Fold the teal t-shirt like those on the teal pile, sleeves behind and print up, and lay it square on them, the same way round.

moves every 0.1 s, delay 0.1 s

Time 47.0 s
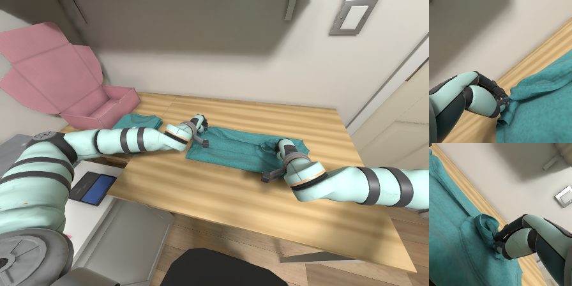C550 R551604323507591541516458590000t514541602i519547606m504537601e614559261 L485605359521589541484544412000t516462602i518451605m504456603e400565301

hold
hold
R500497498499500500500t503522487i497478489m500498499 L500498499499500500500t501477486i498523489m500505497
R500497498498499501500t501511494i498487494m500503501 L500497499498501501500t499489495i499514495m499500500
R500497499497499501500t499493502i499499499m500511504 L500497498497501502500t497504501i499503499m499495502
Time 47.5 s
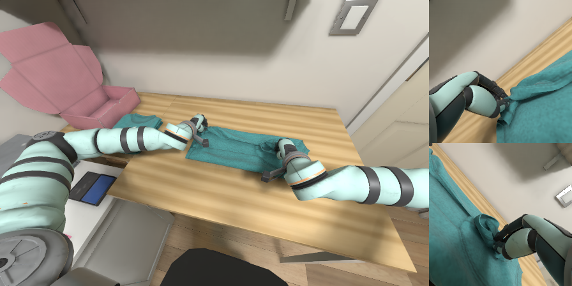C550 R551603323506592539515461591000t514540602i519548606m504538601e614558261 L485605359520590538483542411000t516463602i519451606m504456603e400564301

R500496499497499501500t499490503i499501500 L500497498496501503500t496510503i500499500m500493503
R500497498496499501500t499483503i499506499m499514504 L500497498496501503500t496513502i499495499m500491502e503491504
R500497497496499501500t499488502i499502499m499508502 L500498498496501502500t498509502i500496500m500495501
R499497497495499501500t500491500i500506500m499508501 L500498497495501502500t499507500i500494500m500495500
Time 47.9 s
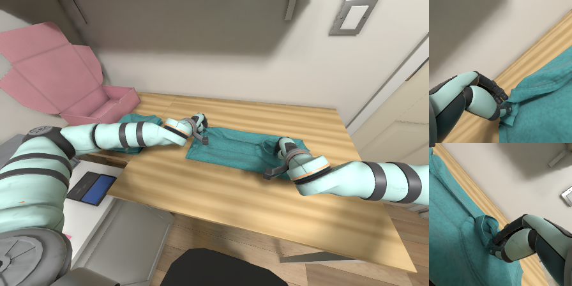C550 R551603322505594534515466593012t513527605i518551605m504551605e615555261 L485604358518593533481536409013t513474604i518448605m503447605e401561302

R499498497494499501500t500498500i500502501m500503501 L499498497494502503500t500502500i500498500m500498500
R500498497493499500500t500496500i500506500m500506500 L499498497494502503500t500505500i500495500m500495500
R499497496493499501500t500498500i500502500m500502500 L499498496494501502500t500502500i500498500m500498500
R499497496494499501500t500495500i500506500m500506500 L498498496494501502500t500506500i500495500m500495500
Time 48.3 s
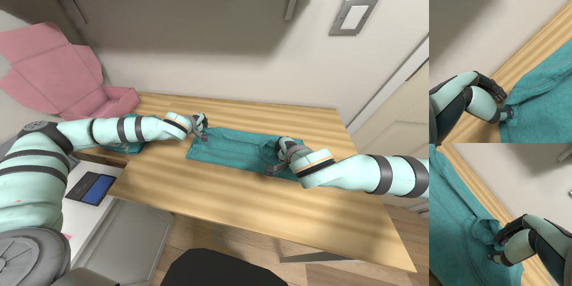C550 R550602321503597523513477596021t512522605i518556605m503557605e615552261 L484605356514596523477526406022t512478604i518443605m503443605e401558303

R499497495494498501500t500498500i500502500m500502500 L498497495495502503500t500502500i500498500m500498500
R498498494495498501500t500496500i500504500m500504500 L498498494495502503500t500504500i500496500m500496500
R498499492496498500500t500498500i500501500m500501500e500493500 L497498493496502503500i500498500m500498500
R498499490495498500500t500497500i500503500m500502500 L496498493496502503500t500503500i500498500m500498500
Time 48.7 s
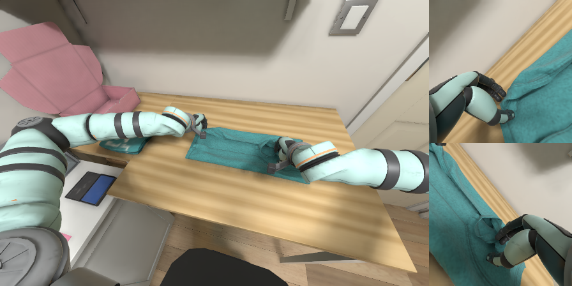C550 R549603318502599516510484598029t512519605i518560605m503560605e615550261 L483604354511598516473518405030t512482604i518439605m503439605e401555303

R497498490495499501500m500502500 L496499491496502503500i500498500m500498500
R497498489496499501500 L495499490497503503500m500499500
R498498488496498500500t500498500i500501500 L495498490497503503500t500501500m500499500
R497498487496497500500i500501500m500501500 L496498489497503503500
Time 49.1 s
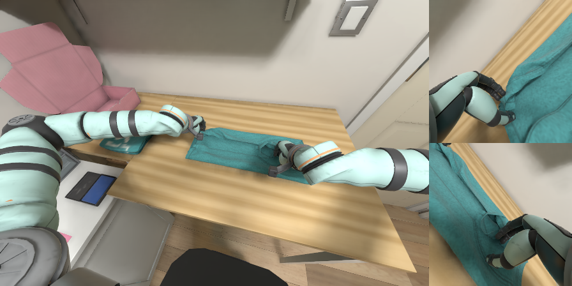C550 R548603313501600509508491599033t512517605i518562605m503562605e615548260 L481605350507599510468512406033t512483604i518438605m503438605e399553302

R497499487497497500500i500501500m500501500 L495498489497503502500t500501500i500499500m500499500
R497499488497498500500 L495498490497503502500
R497498490497498500500t501499500i500501500m500501500 L497498491498503503500t501502500m500499500
R498498492498497500500 L497498492498504503500
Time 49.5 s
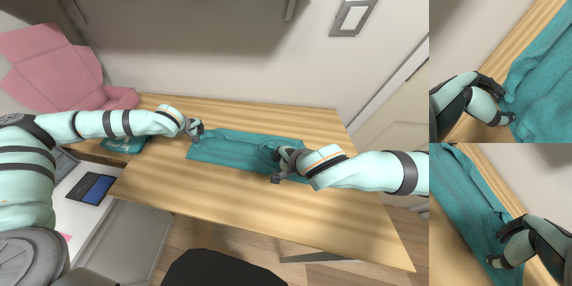C550 R547603309501600505504495600035t513516604i518563605m503563606e616547260 L479605346503600506463507407035t513484604i518437605m503437606e398551301

R499498493498496500500 L498498493498504502500
R500496494498495500500 L499496494498504501500
R501493495499495500500 L500493494499505501500
R503491495499494500500 L500489494499506501500
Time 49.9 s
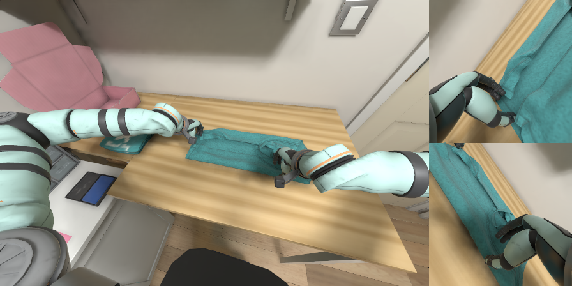C550 R547601306500600503496497600035t513515604i518563605m503564606e617545258 L478603343502600504456504410036t513485604i518437605m503437606e396549300

R504488495498493500500 L500485495498506501500
R505484495499492500500 L501482495498506501500
R506483495499492500500 L502481496498507501500
R506482496499491500500 L503479496499507500500
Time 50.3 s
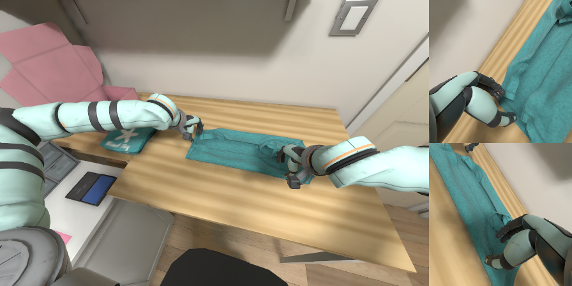C550 R549595305500600501486499599035t513515604i518563605m503564606e621541253 L478596342500600501449501414036t513485604i518437605m503437606e395544299

R506482497499491501500 L502480497499507500500
R504488498 L501487498499505500500
R502495498500499500500
R500499499
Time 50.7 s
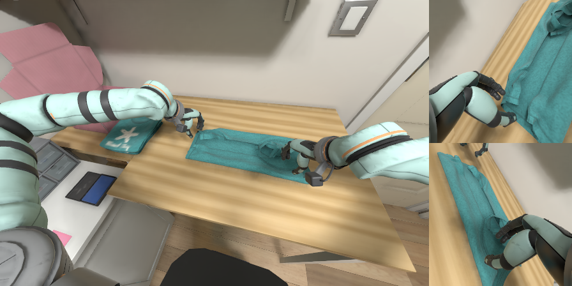C550 R551591304500600500478500597035t513515604i518563605m503564606e623538248 L479591342501600500443501418036t513485604i518437605m503437606e395542298

hold
B501501500
L500498498 B508504500
B517509500
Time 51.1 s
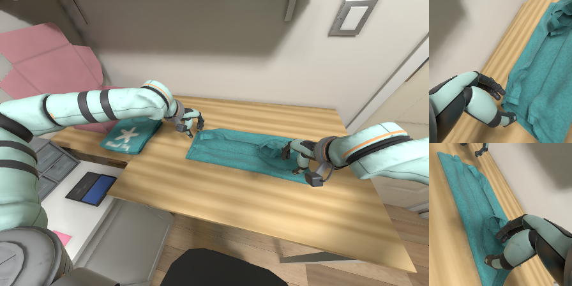C549 R551591305500600501478499597035t513515604i518563605m503564606e623539249 L479591342501600501443501418036t513485604i518437605m503437606e395542299

B522512500
B517510500
hold
hold
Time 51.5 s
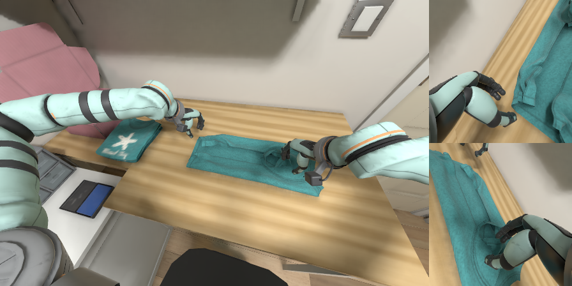C550 R551591303500600499478501597035t513515604i518563605m503564606e624538245 L479592340501600499443500418036t513485604i518437605m503437606e395541295

hold
hold
hold
hold
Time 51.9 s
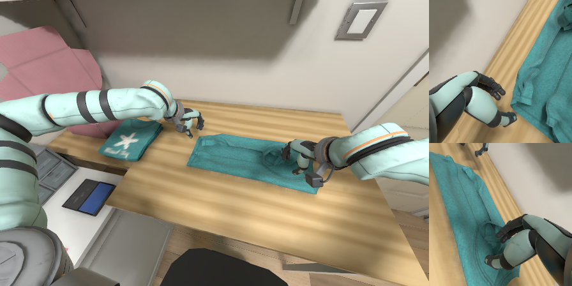C550 R551591305500600501478499597035t513515604i518563605m503564606e623539250 L479591342501600500443501418036t513485604i518437605m503437606e395542299

hold
hold
hold
hold
